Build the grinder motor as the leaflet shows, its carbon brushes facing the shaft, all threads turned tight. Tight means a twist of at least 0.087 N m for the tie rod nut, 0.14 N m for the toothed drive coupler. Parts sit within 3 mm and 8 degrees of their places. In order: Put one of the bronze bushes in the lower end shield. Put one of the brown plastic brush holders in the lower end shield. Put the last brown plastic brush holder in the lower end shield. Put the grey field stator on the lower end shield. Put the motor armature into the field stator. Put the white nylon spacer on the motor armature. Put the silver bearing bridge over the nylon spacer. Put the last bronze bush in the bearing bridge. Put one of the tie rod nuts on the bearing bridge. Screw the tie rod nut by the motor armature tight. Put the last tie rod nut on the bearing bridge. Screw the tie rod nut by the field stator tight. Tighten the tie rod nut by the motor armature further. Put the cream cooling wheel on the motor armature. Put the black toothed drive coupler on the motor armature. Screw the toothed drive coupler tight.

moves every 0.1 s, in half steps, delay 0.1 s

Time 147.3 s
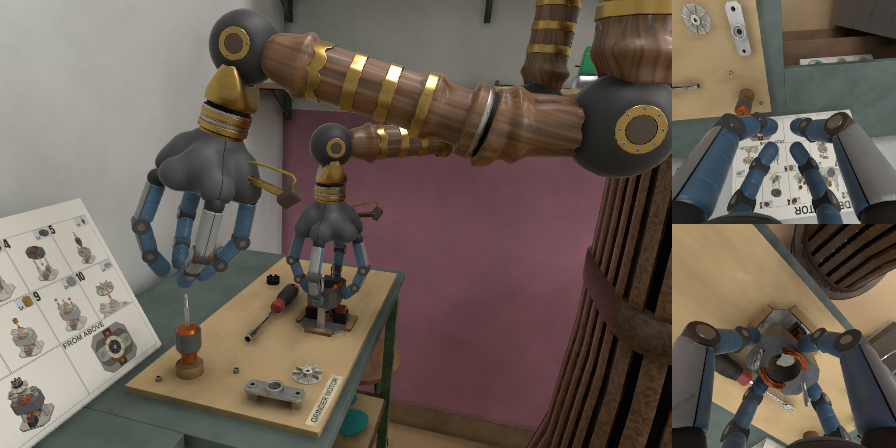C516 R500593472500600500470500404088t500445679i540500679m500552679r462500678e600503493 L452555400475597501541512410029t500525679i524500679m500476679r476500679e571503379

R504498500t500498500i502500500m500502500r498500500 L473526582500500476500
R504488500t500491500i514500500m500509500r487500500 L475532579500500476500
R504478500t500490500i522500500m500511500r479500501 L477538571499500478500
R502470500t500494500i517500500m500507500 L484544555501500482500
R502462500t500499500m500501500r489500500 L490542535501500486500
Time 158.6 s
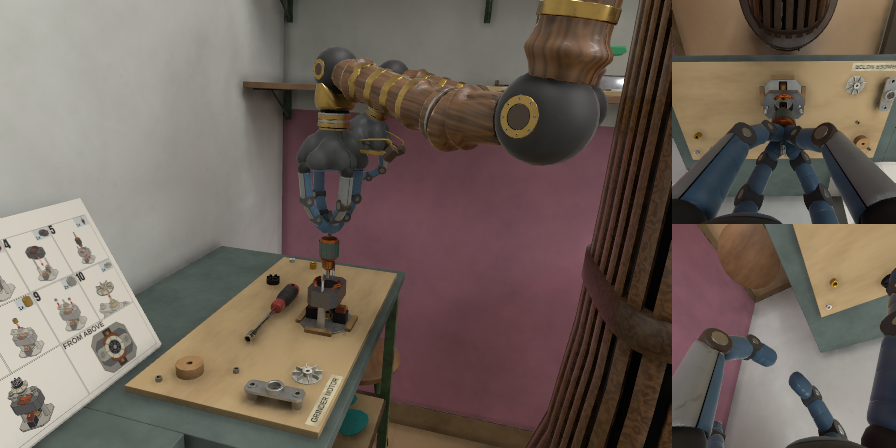C516 R511553570467591527406469490027t500476663i645500658m500523662r354500658e622502496 L500560472499600500547500412001t500510678i512500678m500489678r491500678e562502388

Rt500502500m500499500
Rt500501499m500498499r500500501 L502506496
Rt500503498i495500505m500495497r506500505 L502520496
Rt500500501i501500500m500501501r501500500 L502532496
Rr498500498 L500536496500498502500i474498483m501527482r525501483
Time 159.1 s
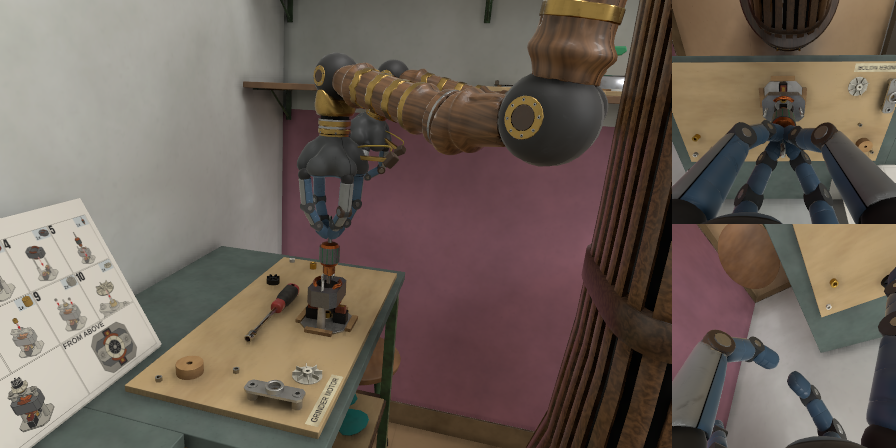C516 R511553570467591527406469490021t500479661i644500660m500519661r360500663e622502496 L500564472499600500547500412001t500510678i512500678m500489678r491500678e562502388

Rr492500493 L500532496
L502522496
Rr496500497 L502512498
L502508498
L502506498
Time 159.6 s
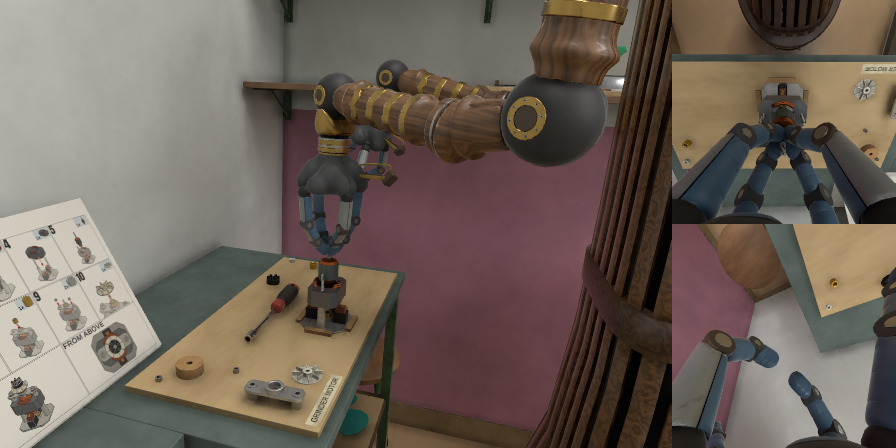C516 R511553570467591527406469490025t500478663i645500658m500522663r354500657e622502496 L500571472499600500548500412001t500510678i512500678m500489679r490500678e563503388

L500504496
L500502496
L502504498
L502502498
hold
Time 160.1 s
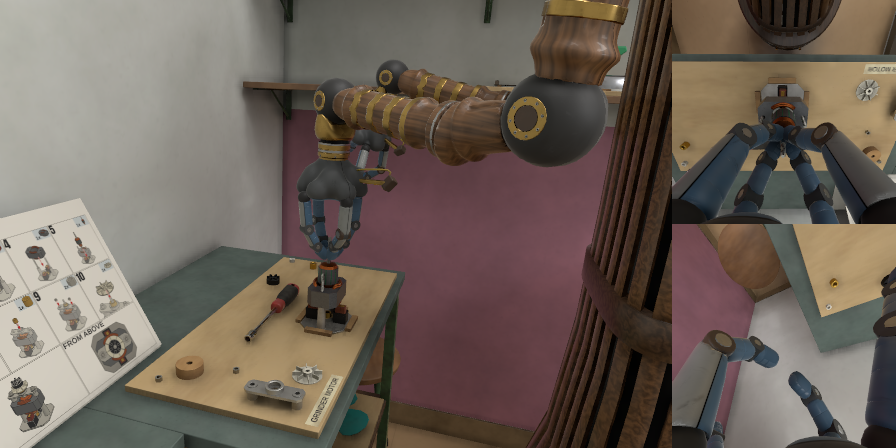C516 R511553570467591527406469490025t500478663i645500658m500522663r354500657e622502496 L500573472499600500548501412001t500510678i512500678m500489679r490500678e563503388

hold
hold
L502504498
L502514498
L502516496
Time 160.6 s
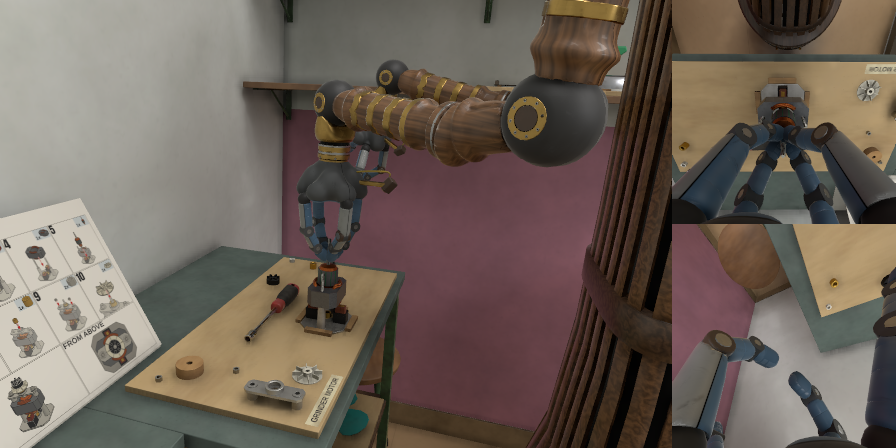C516 R511553570467591527406469490025t500478663i645500658m500522663r354500657e622502496 L500575472499600500548501412001t500510678i512500678m500489679r490500678e563503388

L500514496i474499482r525499483
L500510498
L500506498
L502502498
L502502496
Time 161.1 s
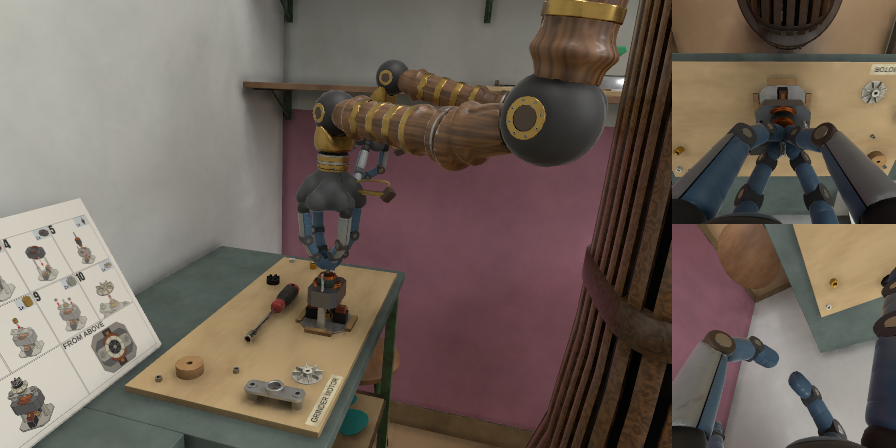C516 R511553570467591527406469490025t500478663i645500658m500522663r354500657e622502496 L500578472499600500548501412001t500510678i512500678m500489679r490500678e563503388

L502502496
hold
L502498498
hold
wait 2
L500502498
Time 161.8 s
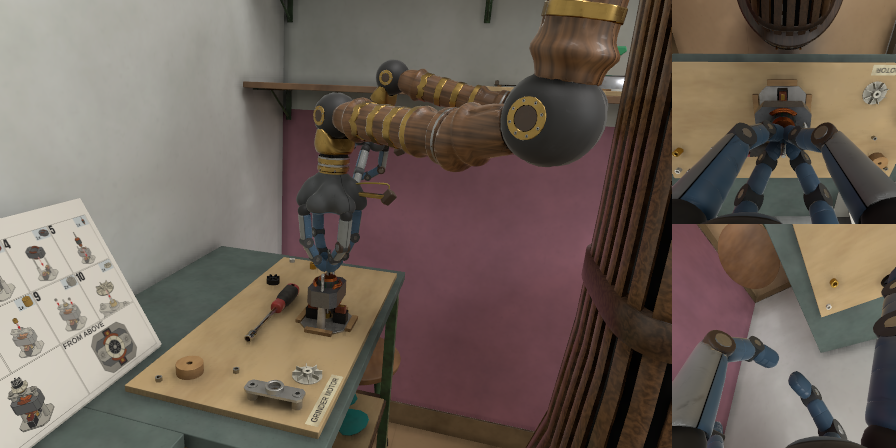C516 R511553570467591527406469490025t500478663i645500658m500522663r354500657e622502496 L500579472499600500548501412001t500510678i512500678m500489679r490500679e563503388

L500506498
L500508498
L502506496
L502506496
L502504496
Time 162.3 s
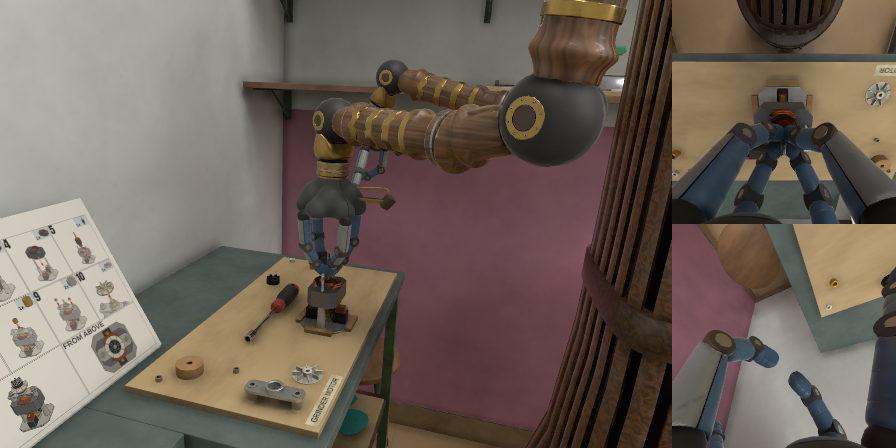C516 R511553570467591527406469490025t500478663i645500658m500522663r354500657e622502496 L500582472499600500548501412001t500510678i512500678m500489679r490500679e563503388

hold
hold
R473510486493500491500 L500500498t500492496i486500492m501514492r513500493
R443524476485500481500 Lt500499500i499500500m500501500r501500500
R428538471485500479500 Lt500501500i501500500m500499500r499500500
R428548471487500481500 L500500498t500501499i501500499m500499499r499500499
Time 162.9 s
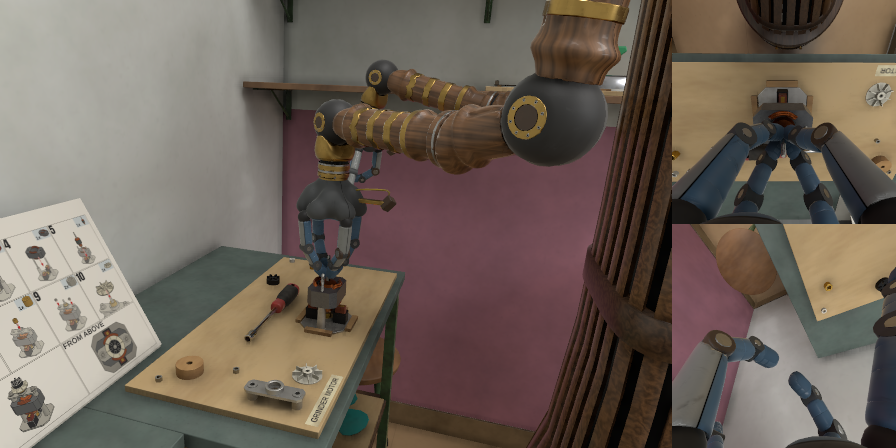C516 R504557567475595520403476492025t500478663i645500658m500522663r354500657e606503498 L500582472498600500548501412004t500511679i513500679m500488679r489500680e562502388

R432556472487500483500 L502492496t500502499i502500499m500498499r498500499
R438558472489500485500 L504480496t500502499i502500499m500498499r498500499
R444562474489500487500 L504468498t500508500i508500500m500492500r491500500
R447566477491500487500 L504460496i506500500m500493500r492500500
R451572479491500489500 L499452490500496502500t500505501i504500501
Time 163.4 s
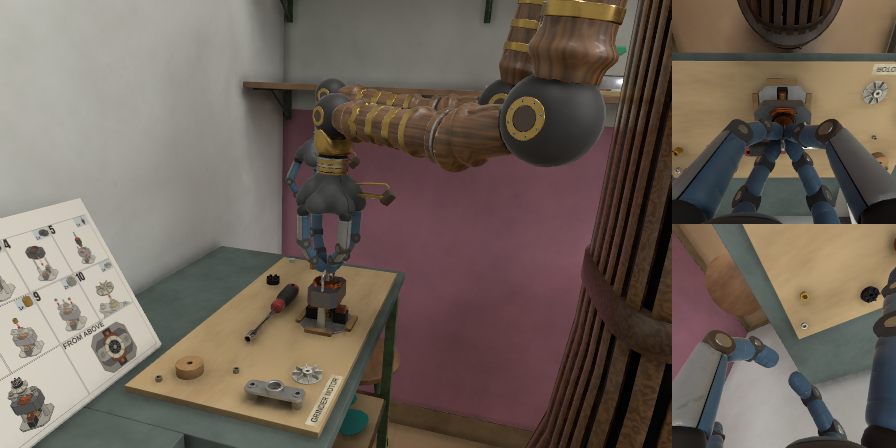C516 R486574560489599509401490494025t500478663i645500658m500522663r354500657e581500501 L500577472498600500548501412015t500518678i518500678m500483678r483500678e563503387

R455576479491500489500 L493448480502490504500
R463578484493500491500 L481452455501482508500
R473578486494500494500 L471460428501478512500
R487570491496500494500 L464468411501476512500
R494556494498500496500 L462474409501478512500
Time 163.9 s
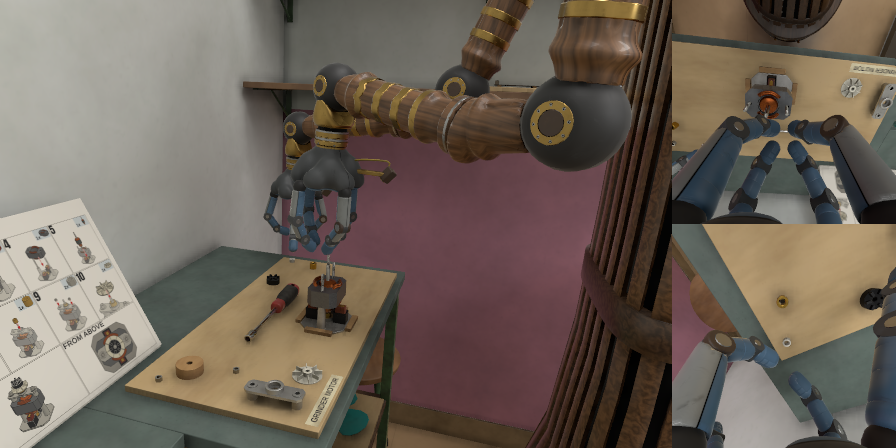C516 R476597556499600500400499495025t500478663i645500659m500522663r354500657e561494506 L494565461491600501559506420022t500521679i521500679m500479678r479500678e572503381

R498532496 L460476407501478510500
L460478407501478510500
L460480409503480512500
L460482409503480512500
L460484409503480510500
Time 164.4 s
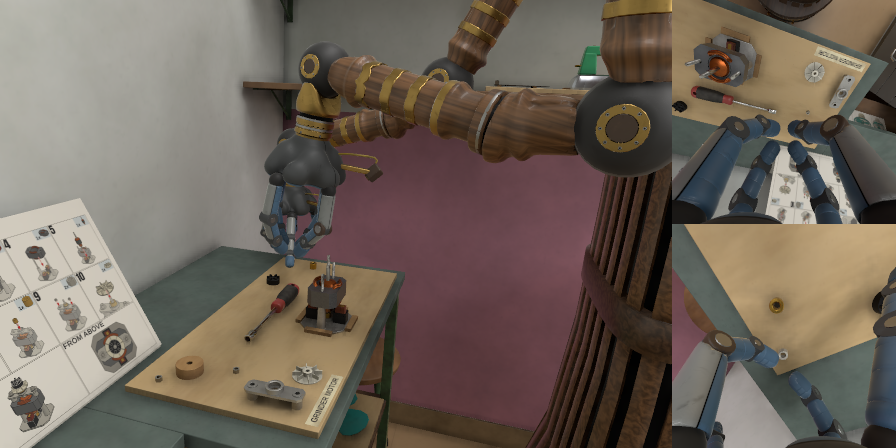C516 R475603556500600500400500495025t500478663i645500659m500522663r354500657e559493507 L482559436481598502573515433022t500521679i521500679m500479678r479500679e582503375

L460484409503480510500
L458484407503480512500
R502498500 L460486407503480512500
L460486409505480512500
L460486409507480512500
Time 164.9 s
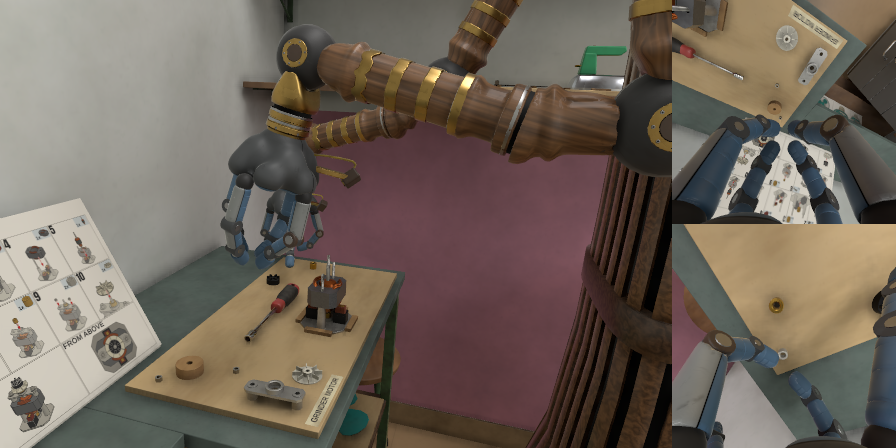C516 R475603556500600500400500495025t500478663i645500659m500522663r354500657e559493507 L470555411471596502582525449022t500521679i521500679m500479678r479500679e587502374

L462488409507480512500
L462490409507478512500
L463496417509476515500
L468500430509476515500
L483500457505484508500
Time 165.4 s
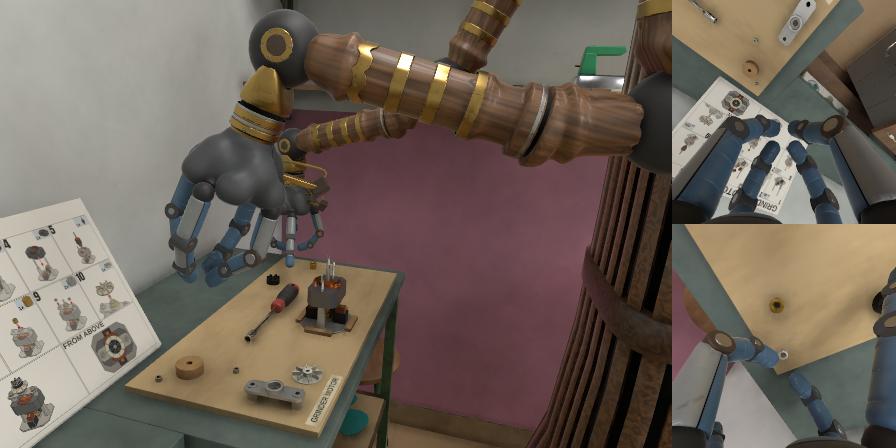C516 R475603556500600500400500495025t500478663i645500659m500522663r354500657e559493507 L458553388460592503587539469022t500521679i521500679m500479678r479500679e589501374

L497498486502494504500
hold
hold
hold
hold
